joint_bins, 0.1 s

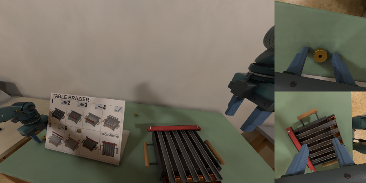R joints 128 73 -90 124 -60 114 -23, 299 -307 312, 0 -1 -100, -98 19 0, 50. L joints 94 61 -118 62 -76 69 70, 496 523 18, 0 0 -100, 95 -30 0, 50. Torso joints 352. Base. Camera 120 -5 507, 88 -5 -48, -5 -100 0

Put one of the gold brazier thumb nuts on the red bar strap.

128 128 128 128 128 128 128 115 128 128 128 128 128 128 128 25 128 128 128 128
